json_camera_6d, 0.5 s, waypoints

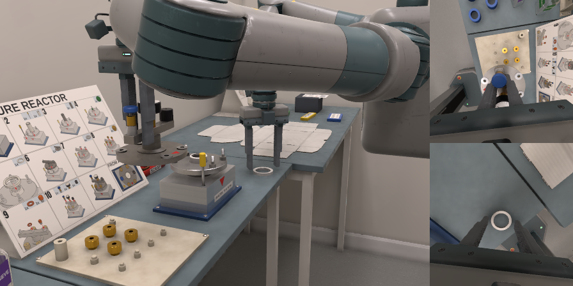R 139 58 1225, 2 96 27, 97 -8 22, 70. L -137 -11 787, 2 96 27, -91 -10 40, 22. Base. Camera 414, -2 -96 -27
{"right": {"position": [0.139, 0.058, 1.225], "rotation": [-0.236, -0.258, 0.937, 0.972, -0.081, 0.222], "gripper": 0.070}, "left": {"position": [-0.137, -0.011, 0.787], "rotation": [-0.412, 0.248, -0.877, -0.911, -0.095, 0.401], "gripper": 0.022}, "base": [0.000, 0.000, 0.000]}

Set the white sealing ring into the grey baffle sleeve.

{"right": {"position": [0.139, 0.068, 1.227], "rotation": [-0.236, -0.259, 0.937, 0.972, -0.079, 0.223], "gripper": 0.070}, "left": {"position": [-0.137, -0.015, 0.787], "rotation": [-0.411, 0.261, -0.873, -0.911, -0.096, 0.401], "gripper": 0.000}, "base": [0.000, 0.000, 0.000]}
